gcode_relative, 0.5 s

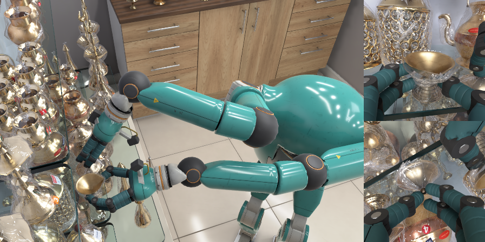R 550 -502 39, 47 -42 -77, 86 42 30, 0, tips 0 -9 146, 12 10 147, -12 6 146. L 615 -431 25, 58 -81 -9, -81 -58 0, 22, tips 0 20 144, 12 -21 146, -12 -17 145. Camera 901 -63 670, -64 -31 -70, -44 90 0

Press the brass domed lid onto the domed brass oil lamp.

T1 G91 G1 X0.7 Y0.6 Z13.9 A0.0 B0.0 C2.9 S0.0
T1 M100 (thumb) 0.0 7.1 -3.5
T1 M100 (index) 0.0 -6.9 -2.9
T1 M100 (middle) 0.0 -6.2 -2.5
T2 G91 G1 X0.0 Y0.0 Z0.0 A0.0 B0.0 C0.0 S6.3
